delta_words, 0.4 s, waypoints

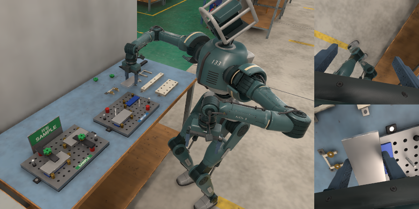R -120 817 1337, 0 100 0, 83 0 -56, 60. L 218 746 723, 0 100 0, -95 0 30, 110. Base. Camera 941, 3 60 80, 100 -5 0

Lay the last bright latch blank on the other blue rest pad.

R right 18 down 16 near 79 ccw 3 close 10 L right 0 tipaway 0 B500500500
